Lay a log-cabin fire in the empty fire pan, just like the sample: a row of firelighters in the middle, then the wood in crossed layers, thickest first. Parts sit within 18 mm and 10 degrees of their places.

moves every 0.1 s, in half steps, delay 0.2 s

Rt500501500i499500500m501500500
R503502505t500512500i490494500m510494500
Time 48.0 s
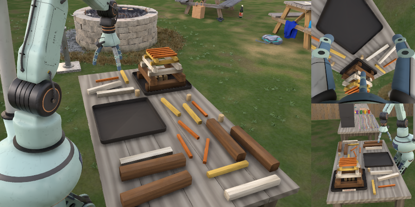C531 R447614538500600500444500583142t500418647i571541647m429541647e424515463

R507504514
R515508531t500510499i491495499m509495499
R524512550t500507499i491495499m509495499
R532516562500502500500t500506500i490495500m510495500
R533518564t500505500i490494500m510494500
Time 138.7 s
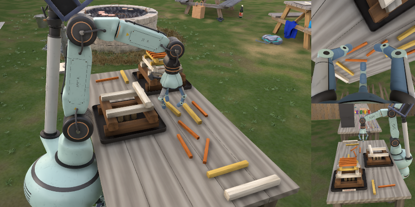C531 R521642483499600498565502576059t500462646i533519647m468519646e441558471

R575526424495462497500
R575526424497462497500
R577526425497464497500
R578526423497464497500
R575524424497462497500
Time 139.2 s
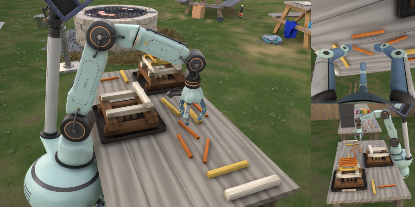C531 R542648463502600496536504593059t500462646i533519647m468519646e459563470

R578524423497462497500
R575524424497464497500
R575526424497464497500
R576528423499462498500
R576530423499464498500
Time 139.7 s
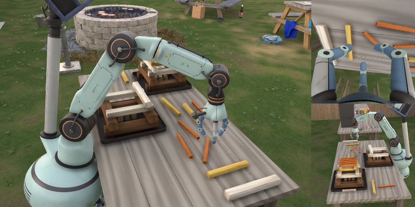C531 R560653444504600495506505600059t500462646i533519647m468519646e474571464

R575532424497468497500
R575536426499472496500
R570540429499478496500
R562546435499486498500
R555548448499492498500
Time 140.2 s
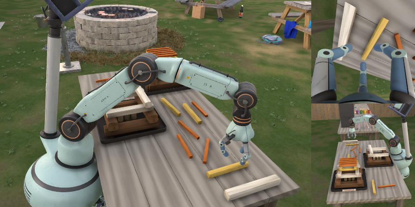C531 R582662422508600496473506596059t500462646i533519647m468519646e496592449

R538540464499496498500
R520528480
R508514492
R502504499500500500500
hold
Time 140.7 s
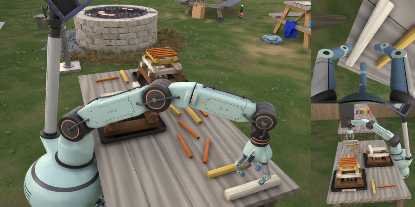C531 R592672411509600496468507594059t500462646i533519647m468519646e504607441

hold
R507522504
R513542507
R511550507500498500500
R505544503t500506500i495497500m504497500
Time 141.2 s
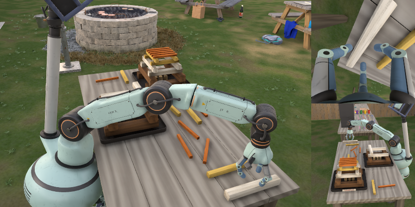C531 R593673412509600496468507594059t500462646i533519647m468519646e505608441

R502532501t500512500i490494500m510494500
R500522500t500512500i490494500
R500508500t500501500
Rt500508496i491494495m508494496
Rt500518492i481487489m518487490
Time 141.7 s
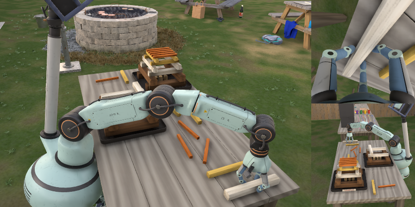C531 R594684413509600496467507594042t500471647i524515647m476515647e507611442

Rt500526487i475483484m525483484
R500498500t500526488i482484489m519484488
R500490500t500528488i483484488m517484488
R497480503m513485490
R479474517i489484490m511485491
